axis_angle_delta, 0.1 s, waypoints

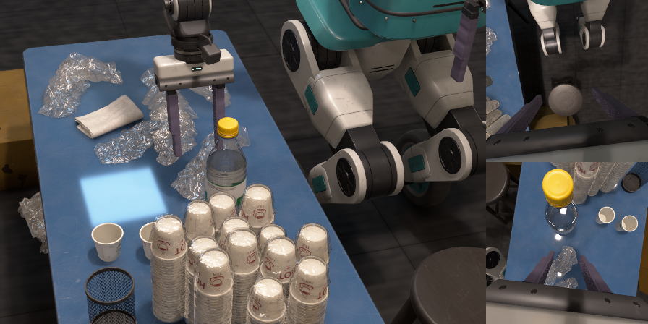R 216 -536 554, 21 -1 -98, -8 -100 -1, 64. L 367 -65 723, 0 0 -100, 0 100 0, 128. Camera 1278 -889 1387, -73 30 -61, 35 94 4

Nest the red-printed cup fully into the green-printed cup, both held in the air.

right position: 1.5 -5.9 -1.5; rotation: -0.21 -0.93 -0.29 12.6
left position: 0.0 0.0 0.0
